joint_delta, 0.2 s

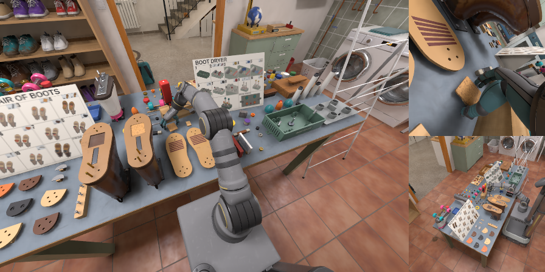R joints 4 47 6 61 35 78 -111, 567 102 14, 10 4 -99, -17 98 3, 59, tips 12 3 104, 18 75 105, 3 75 105. Torso joints 384. Base. Head -22 50. Camera 12 130 552, 60 -24 -77, -37 -93 0

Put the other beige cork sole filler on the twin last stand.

R500500500500500500500489t500506500i500494500m500495500 B500500500 E500500
